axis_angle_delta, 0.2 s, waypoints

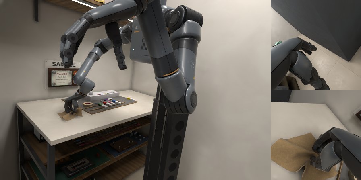R 406 -333 15, 1 0 -100, 67 -74 1, 18, tips 18 34 121, 25 67 123, 6 70 123, -15 71 121. L 421 358 384, 1 0 -100, -100 0 -1, 96, tips 17 13 122, 29 -106 123, 6 -107 125, -18 -107 121. Base. Camera 502 704 402, -46 -87 -20, -89 44 11

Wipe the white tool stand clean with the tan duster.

right position: 0.0 0.0 -0.1; gripper: 0.6; thumb: 0.0 0.7 -0.2; index: -0.1 -0.6 -0.1; middle: 0.0 -0.6 -0.1; ring: 0.1 -0.6 0.0
left position: 0.0 0.0 0.0; thumb: 0.0 0.0 0.0; index: 0.0 0.0 0.0; middle: 0.0 0.0 0.0; ring: 0.0 0.0 0.0
base: 0.0 0.0 0.0
